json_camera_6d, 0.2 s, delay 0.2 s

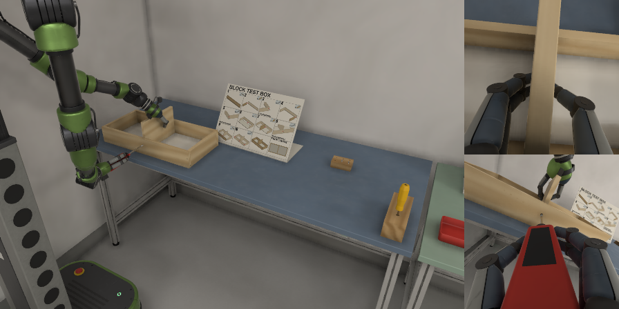R -502 20 1675, 52 -39 76, 74 -22 -63, 35, tips 0 -26 144, 12 25 146, -12 26 146. L -353 -149 1875, 23 53 82, 87 26 -41, 8, tips 0 11 145, 12 -14 146, -12 -14 147. Base. Camera 905, -1 -86 -50
{"right": {"position": [-0.502, 0.020, 1.675], "rotation": [-0.418, -0.891, -0.176, 0.744, -0.225, -0.629], "gripper": 0.035, "thumb": [0.000, -0.026, 0.144], "index": [0.012, 0.025, 0.146], "middle": [-0.012, 0.026, 0.146]}, "left": {"position": [-0.353, -0.149, 1.875], "rotation": [0.431, -0.808, 0.402, 0.873, 0.259, -0.414], "gripper": 0.008, "thumb": [0.000, 0.011, 0.145], "index": [0.012, -0.014, 0.146], "middle": [-0.012, -0.014, 0.147]}, "base": [0.000, 0.000, 0.000]}

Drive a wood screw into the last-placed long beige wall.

{"right": {"position": [-0.501, 0.015, 1.678], "rotation": [-0.412, -0.893, -0.178, 0.747, -0.220, -0.628], "gripper": 0.020, "thumb": [0.000, 0.013, 0.125], "index": [0.012, -0.009, 0.131], "middle": [-0.012, -0.008, 0.133]}, "left": {"position": [-0.357, -0.144, 1.872], "rotation": [0.417, -0.817, 0.399, 0.873, 0.238, -0.425], "gripper": 0.000, "thumb": [0.000, -0.025, 0.120], "index": [0.012, 0.018, 0.127], "middle": [-0.012, 0.021, 0.126]}, "base": [0.000, 0.000, 0.000]}
